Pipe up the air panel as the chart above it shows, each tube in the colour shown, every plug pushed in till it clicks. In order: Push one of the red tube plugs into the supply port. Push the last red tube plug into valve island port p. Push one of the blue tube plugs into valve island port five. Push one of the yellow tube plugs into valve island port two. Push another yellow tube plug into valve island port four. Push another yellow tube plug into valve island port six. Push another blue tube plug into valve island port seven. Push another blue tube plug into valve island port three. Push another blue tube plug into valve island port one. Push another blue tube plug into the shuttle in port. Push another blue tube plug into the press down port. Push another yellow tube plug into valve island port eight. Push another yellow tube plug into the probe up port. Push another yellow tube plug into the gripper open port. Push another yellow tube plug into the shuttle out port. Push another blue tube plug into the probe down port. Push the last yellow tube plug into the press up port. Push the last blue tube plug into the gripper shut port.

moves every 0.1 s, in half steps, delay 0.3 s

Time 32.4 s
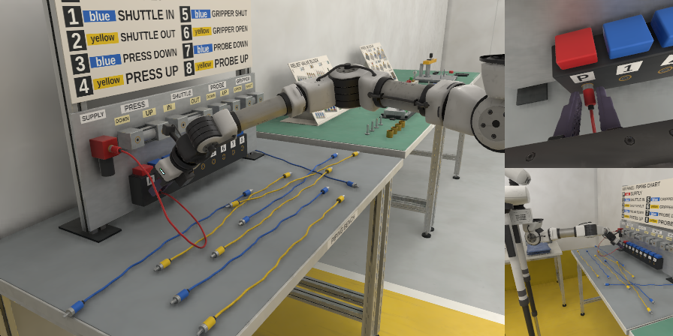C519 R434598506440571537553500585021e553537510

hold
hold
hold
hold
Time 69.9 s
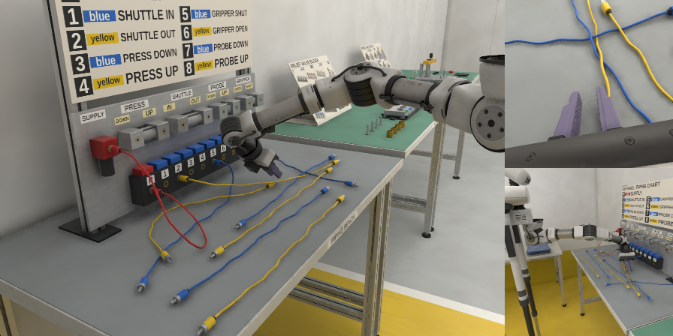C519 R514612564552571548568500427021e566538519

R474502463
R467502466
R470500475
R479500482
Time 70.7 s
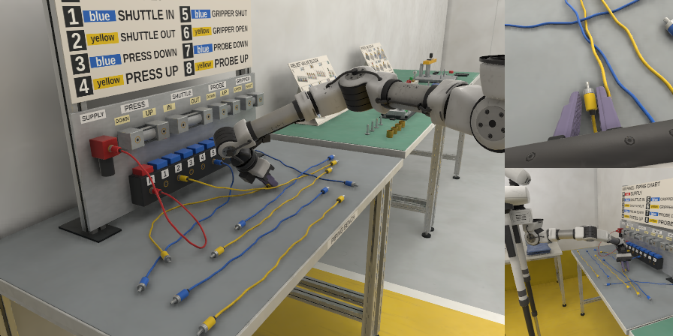C519 R508615554552571548568500427021e561539516

hold
hold
hold
hold
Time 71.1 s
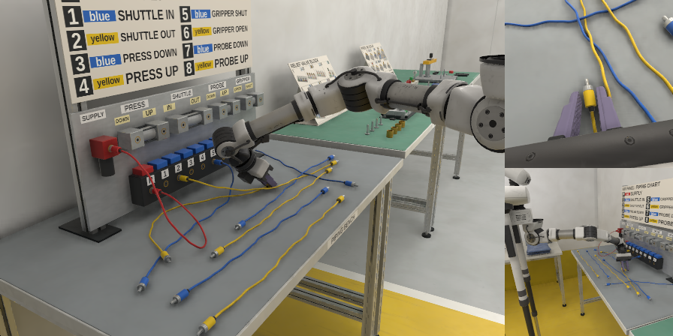C519 R508615554551571549569500427021e561539516

hold
hold
hold
hold
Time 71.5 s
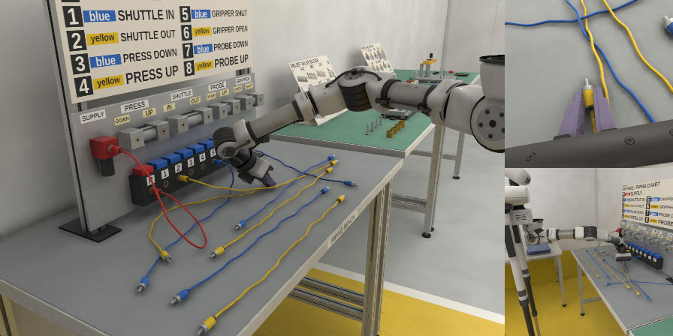C519 R508615554551571549569500427013e561539516

hold
hold
hold
hold
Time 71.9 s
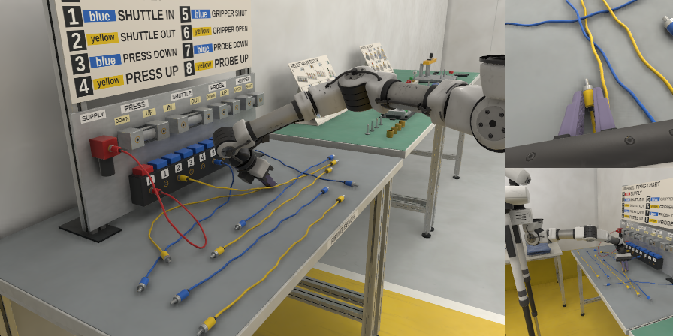C519 R508615554551571549569500427013e561539516

hold
R499484506
R499466516500498500500
R510462540500492500500
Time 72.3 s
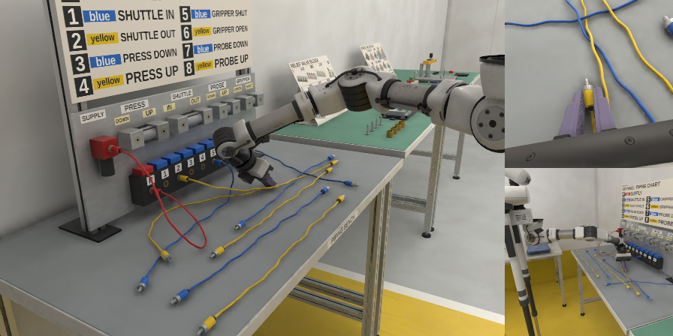C519 R508615554551571549569500427013e561539516

R522470562500484500500
R535478574500480500500
R540482575500480500500
R545486572500482500500
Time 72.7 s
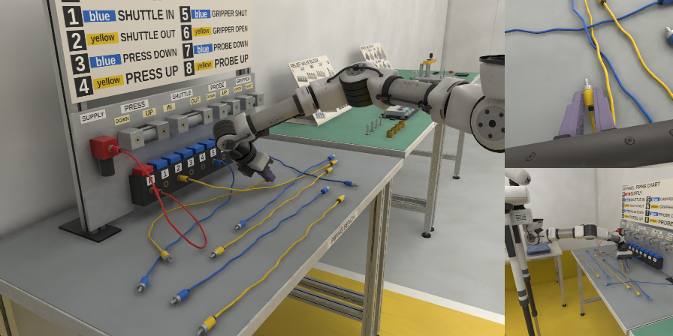C519 R510609561549571551573500431013e564535518

R545488570500484500500
R542490564500486500500
R539492557500490500500
R533496544500494500500
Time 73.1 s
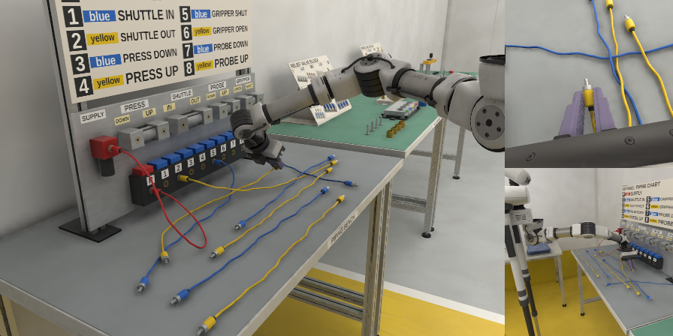C519 R517606574542571556580500440013e575530523

R525498532502496500500
R513500518
hold
R500500500
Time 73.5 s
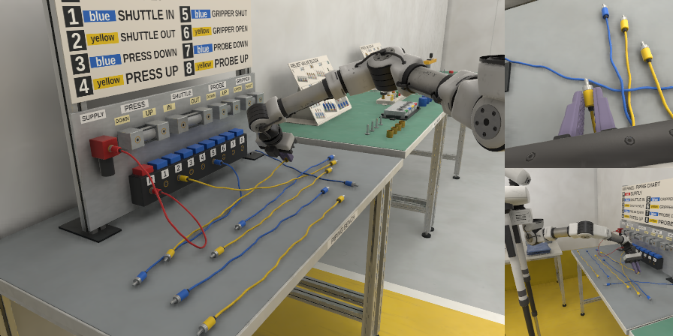C519 R525605585539571559584500445013e582529525

hold
hold
hold
hold
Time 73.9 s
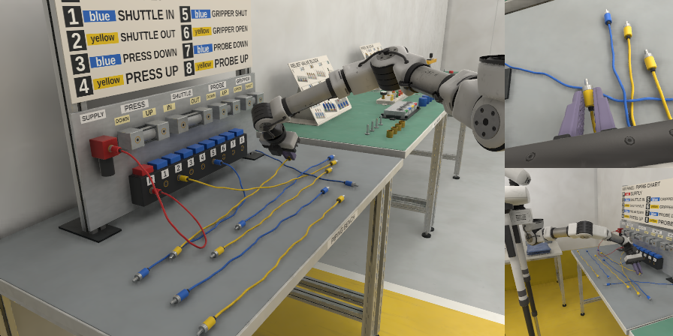C519 R526605587538570560584501446013e582529525

hold
hold
hold
R488502484
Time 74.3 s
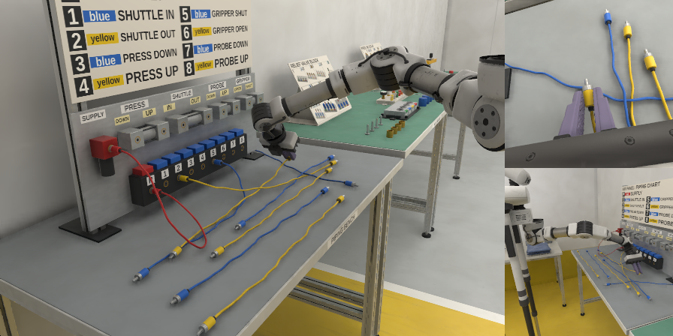C519 R526605587538570560584500446013e582529525

R477506466498498500500
R461506443500496500500
R450504431500494500500
R438498421500488500500
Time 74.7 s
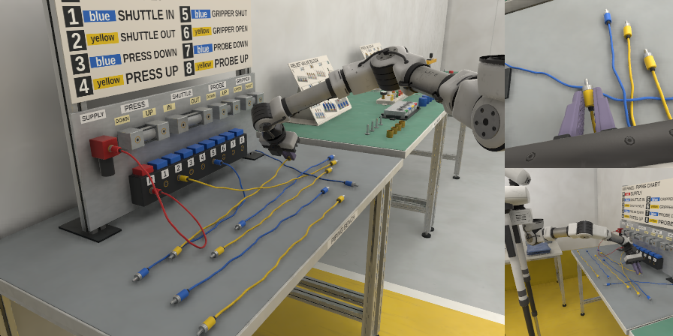C519 R524605583538571560584500446013e581529525

R435492423500482498500
R436484431500472500500
R442480442498466500500
R450478456498462500500
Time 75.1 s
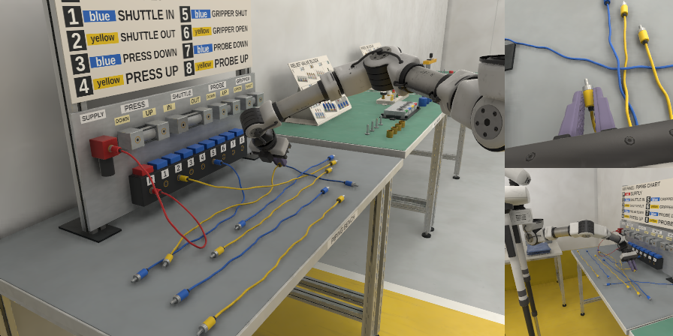C519 R512605569533570563588500453013e575528522

R453478464500462500500
R458478471500462500500
R461478476500462500500
R463480480500460500500
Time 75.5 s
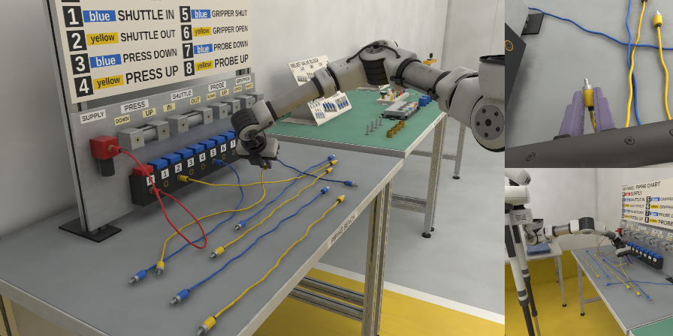C519 R503601559519571568596500474013e574523521

R462484482500460500500
R464486482500462500500
R466488484500462500500
R466492484500460502500
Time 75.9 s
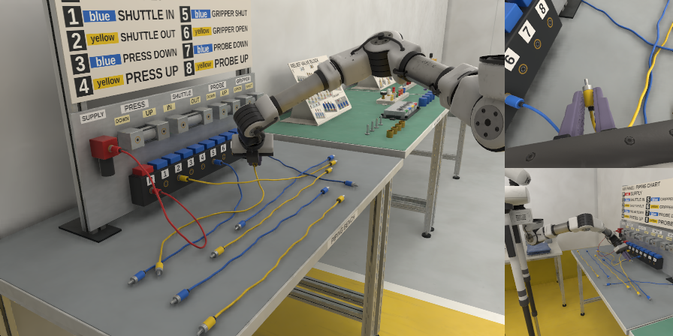C519 R495597554500570571600499501013e577518521

R468494487500460502500
R470496487500462500500
R468498487500462500500
R468502487500462500500
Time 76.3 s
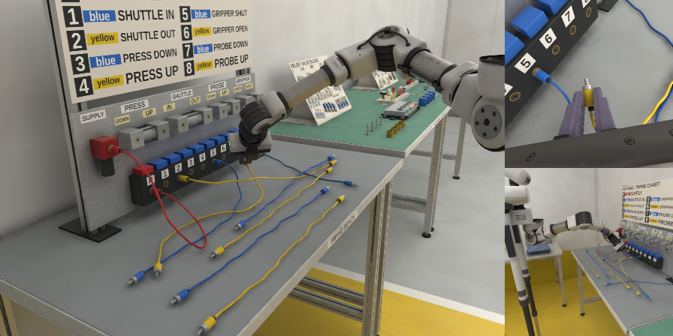C519 R487595551478570567595500531013e581516522

R468504487500460500500e517498505
R468506487500460500500e515498505
R470508487500462502500
R470510487498462502500
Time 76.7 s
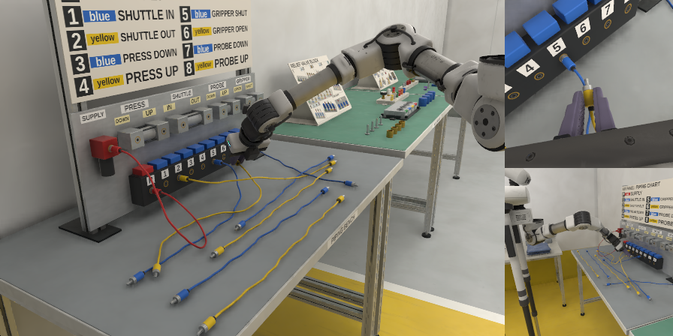C519 R481595548463570561585499553013e584516523

R469512489498462500500
R464510496500464500500
R461510504500472500500
R462506510500482500500e478510496
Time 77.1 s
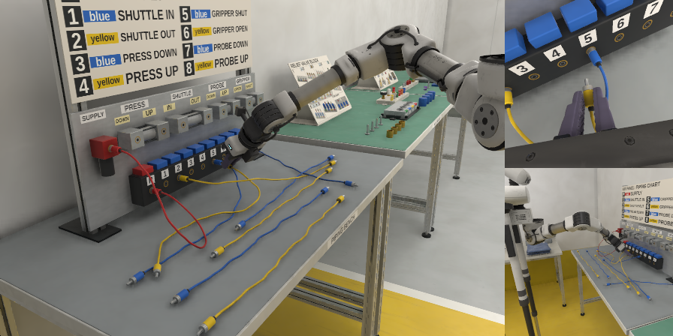C519 R475597546448571548568500574013e587517524

R470502511e477504494
R484500510e486502496
Re496502499
hold
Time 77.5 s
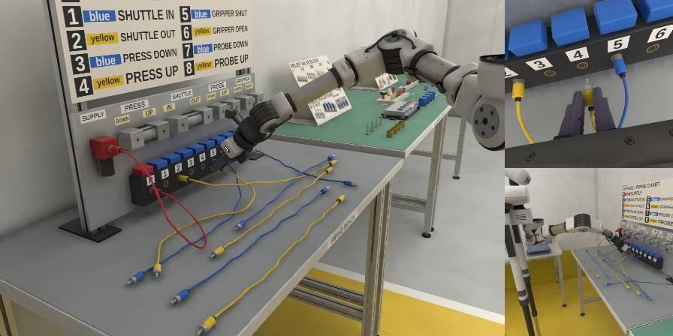C519 R467598547441571538554500584013e583519523

hold
hold
hold
hold
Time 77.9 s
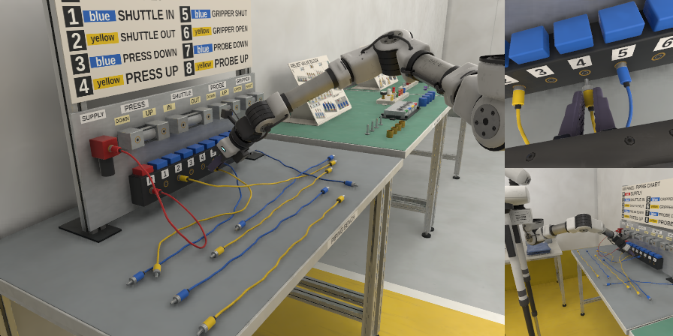C519 R466598547441571538554500584013e583519523

hold
hold
hold
hold
hold
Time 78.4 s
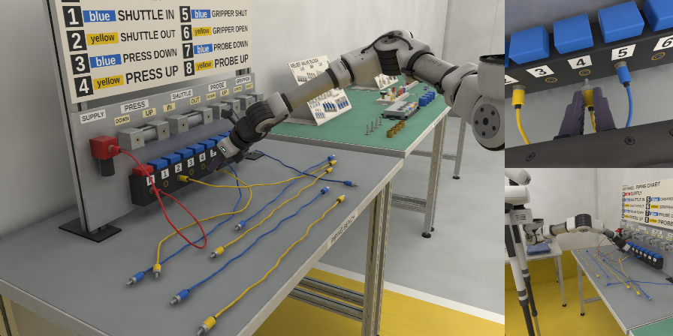C519 R466598547441571538554500584013e583519523

R493498503
R489498506
R487500508
R486502510
R484500510
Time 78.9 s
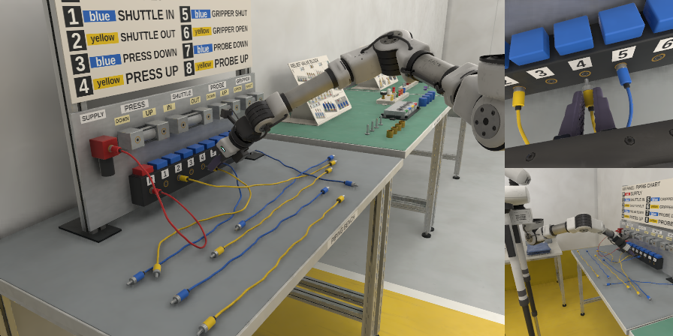C519 R465598548441571538554500584013e582519523

R482500509
R482500511
R482500513
R482500511
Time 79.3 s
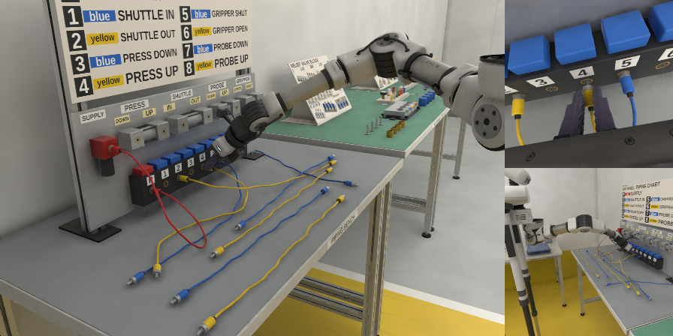C519 R462598550441571538554500584013e579521523

R489500506
R495500503
R502500498e506494501
Re504496501
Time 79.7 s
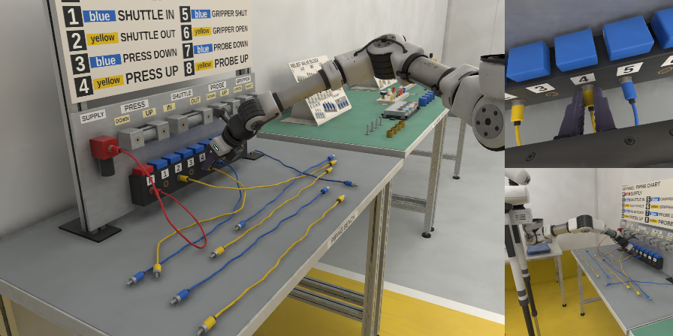C519 R461598550441572538554500584013e578521522

hold
hold
R502498498500500500515
R502498498500500500508
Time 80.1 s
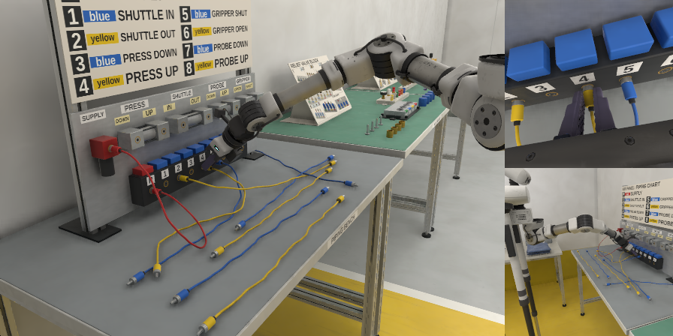C519 R461598550441571538554500584013e579521522

hold
hold
hold
hold
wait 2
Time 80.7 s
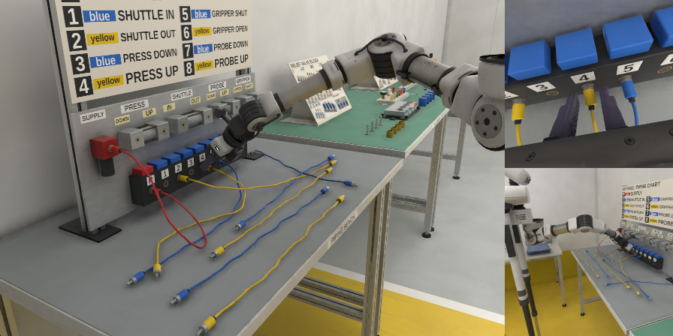C519 R462598550441571538554500584023e579521522

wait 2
R509486493
R522472487500502500500
R540456488500510500500e541476507
R554454492500518500500e549478508
R568460503500528500500e553482509
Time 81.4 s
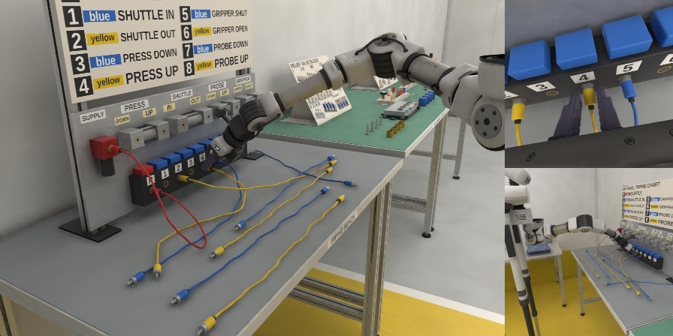C519 R463597549441571538554500584021e581518523

R577470512500536500500e553494511
R582480521500540500500e549500510
R583490528500540500500e541498507
R580496531500540500500e541512511
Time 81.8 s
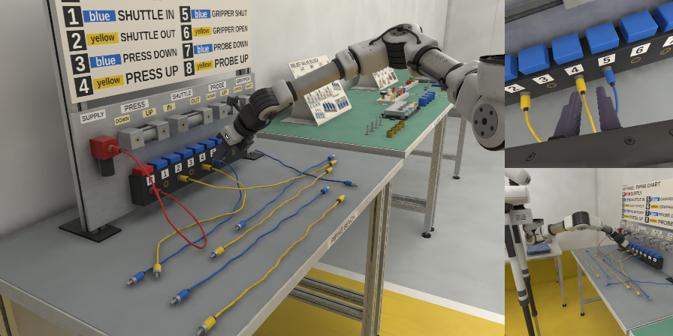C519 R475588549447570547566500575021e591515525

R580502531500540500500e539520512
R580506531500540500500
R580508533500540500500
R578510533500540500500
